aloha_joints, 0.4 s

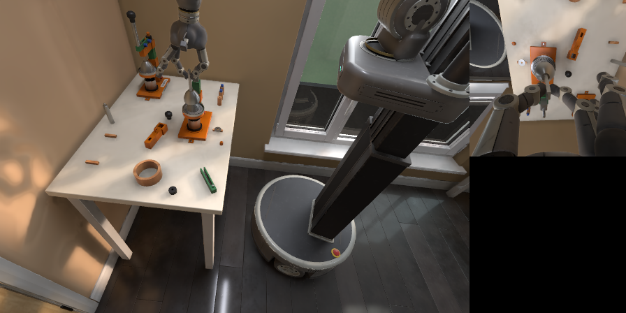R joints -15 40 -4 98 -10 43 -16, 642 113 1030, 8 -2 -100, 96 28 8, 1, tips 0 -14 175, 30 99 175, 0 11 177, -30 100 175. Torso joints 915. Base. Camera 254 767 1426, 18 -65 -74, -93 -35 8
[-0.259, 0.698, -0.069, 1.713, -0.179, 0.758, -0.280, 0.01, 0.000, -0.014, 0.175, 0.030, 0.099, 0.175, 0.000, 0.011, 0.177, -0.030, 0.100, 0.175, 0.915, 0.000, 0.000, 0.000]

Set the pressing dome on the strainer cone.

[-0.245, 0.694, -0.057, 1.747, -0.172, 0.701, -0.300, 0.00, 0.000, 0.003, 0.167, 0.030, 0.099, 0.175, 0.000, -0.016, 0.163, -0.030, 0.099, 0.175, 0.915, 0.000, 0.000, 0.000]
